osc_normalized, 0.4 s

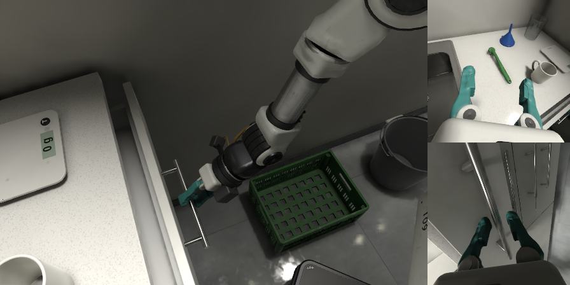R 518 -59 808, 54 54 -64, -45 -45 -77, 25. L 394 378 1150, 88 22 -41, 20 -97 -11, 72. Camera 354 131 1408, 25 -47 -85, -91 -41 -5

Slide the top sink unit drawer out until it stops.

[0.008, 0.013, -0.009, 0.000, 0.000, 0.000, 1.00, 0.000, 0.000, 0.000, 0.000, 0.000, 0.000, -1.00]
